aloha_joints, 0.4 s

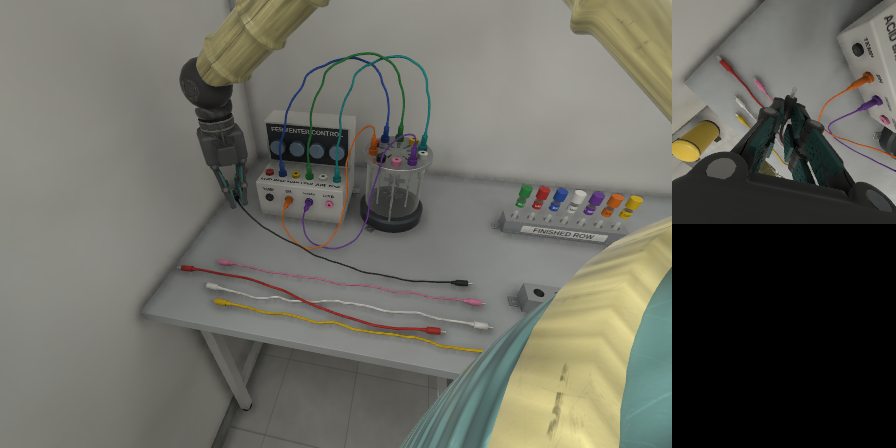R joints 125 -10 38 81 -29 -55 39, 754 189 182, -6 -1 -100, 18 -98 -1, 12. Torso joints 661. Base. Camera 134 133 602, 73 -20 -66, -27 -96 -1
[2.187, -0.173, 0.656, 1.407, -0.501, -0.963, 0.683, 0.11, 0.661, 0.000, 0.000, 0.000]

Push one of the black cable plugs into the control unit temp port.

[2.224, -0.165, 0.614, 1.356, -0.414, -1.009, 0.877, 0.00, 0.661, 0.000, 0.000, 0.000]
